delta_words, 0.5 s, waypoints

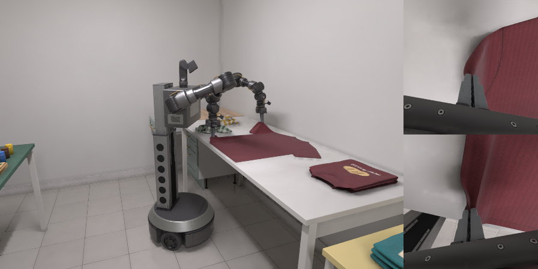R 80 547 1934, 0 100 0, 75 0 -67, 2. L 506 493 2185, 15 99 6, 21 3 -98, 2. Base. Camera 1440, 0 27 96, 100 1 0

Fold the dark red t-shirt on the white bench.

R right 8 up 21 near 21 cw 13 close 1 L right 19 up 48 near 55 tipaway 1 ccw 3 tipright 4 close 1 B500500500
